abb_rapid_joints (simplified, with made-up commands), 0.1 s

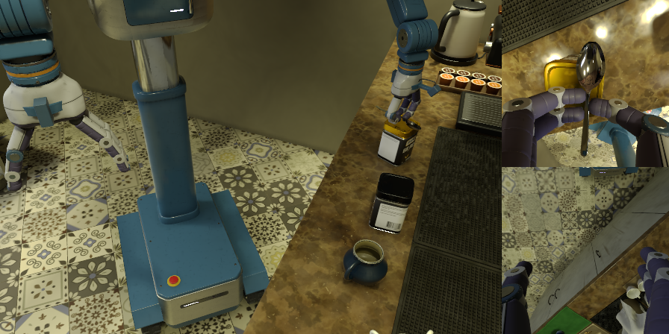R joints 133 0 65 0 -67 -90, 659 -225 1164, 0 0 -100, 0 100 0, 126, tips 0 -75 146, 12 74 147, -12 74 147. L joints 146 76 94 -83 -55 120, 424 558 932, -1 6 -100, 38 -92 -6, 2, tips 0 12 129, 12 -7 131, -12 -8 130. Torso joints 839. Camera 1187 -137 1547, -73 26 -63, 34 94 0
T_ROB_R: MoveAbsJ [133.1,0.0,64.7,0.0,-67.2,-89.9], v10, fine, tool0;
T_ROB_R: g_MoveTo 126.1;
T_ROB_R: Set_thumb [0.0,-74.9,145.6];
T_ROB_R: Set_index [11.5,73.6,146.7];
T_ROB_R: Set_middle [-11.5,73.6,146.7];
T_ROB_L: MoveAbsJ [146.4,76.1,94.3,-83.1,-55.3,119.7], v10, fine, tool0;
T_ROB_L: g_MoveTo 2.3;
T_ROB_L: Set_thumb [0.0,11.8,129.4];
T_ROB_L: Set_index [11.5,-7.1,130.8];
T_ROB_L: Set_middle [-11.5,-8.0,130.3];
Set_torso [839.5];

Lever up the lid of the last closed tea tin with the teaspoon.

T_ROB_L: MoveAbsJ [144.5,75.2,93.9,-82.2,-52.8,119.9], v80, fine, tool0;
T_ROB_L: g_MoveTo 0.0;
T_ROB_L: Set_thumb [0.0,10.0,127.8];
T_ROB_L: Set_index [11.5,-5.1,129.4];
T_ROB_L: Set_middle [-11.5,-6.1,129.5];
